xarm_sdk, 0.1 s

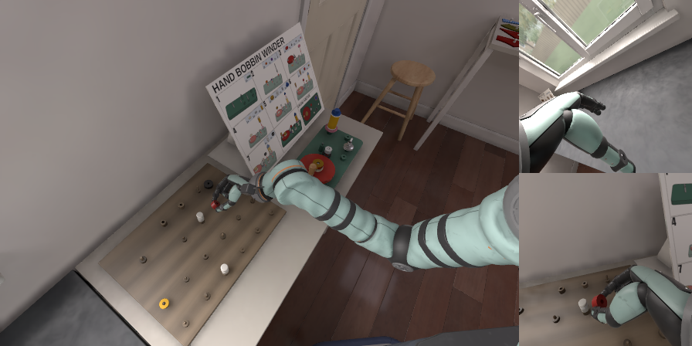R 462 -457 75, 67 32 -67, 31 -94 -14, 9, tips 13 25 104, 13 55 105, 6 38 53. L 538 159 318, 0 0 -100, -100 0 0, 81, tips 13 10 103, 18 -89 104, 3 -90 105. Base. Camera 402 -136 612, -7 -60 -79, -100 8 3
right.set_servo_cartesian([462.0, -456.9, 75.2, -168.2, -47.1, 9.7])
right.set_gripper_position(91)
right.move_thumb(12.7, 25.1, 103.7)
right.move_index(13.2, 55.2, 104.6)
right.move_middle(5.5, 37.6, 53.3)
left.set_servo_cartesian([537.6, 159.0, 318.0, 179.8, 0.1, -90.0])
left.set_gripper_position(850)
left.move_thumb(12.8, 10.3, 103.3)
left.move_index(17.8, -89.0, 104.3)
left.move_middle(3.4, -89.5, 105.3)
base.move(0.0, 0.0, 0.0)

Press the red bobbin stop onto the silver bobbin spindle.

right.set_servo_cartesian([508.4, -430.7, 76.3, -170.2, -53.7, 16.2])
right.set_gripper_position(0)
right.move_thumb(13.8, 31.4, 102.6)
right.move_index(13.9, 49.2, 103.2)
right.move_middle(5.5, 37.1, 53.6)
left.set_servo_cartesian([537.7, 158.8, 318.3, 179.8, 0.1, -90.0])
